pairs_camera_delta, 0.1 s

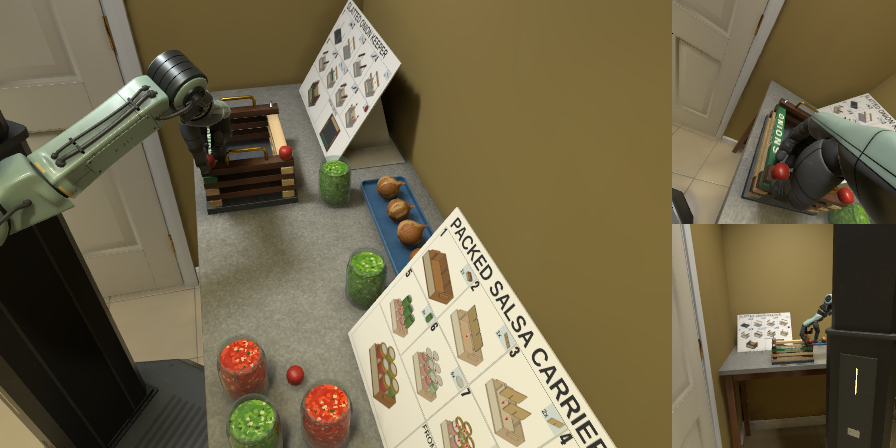R -262 -134 980, -2 73 68, 2 -68 73, 29, tips 19 32 148, 31 80 149, 8 80 149, -13 48 79. Base. Camera 711, 2 -73 -68

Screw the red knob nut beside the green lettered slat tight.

position x=+0 y=+0 z=+0 rotation rx=+0.2 ry=-13.3 rz=-12.3 grip=-1 thumb thumb_x=+0 thumb_y=+0 thumb_z=+0 index index_x=+0 index_y=+0 index_z=+0 middle middle_x=+0 middle_y=+0 middle_z=+0 | base forward=+0 left=+0 turn_left=+0.0
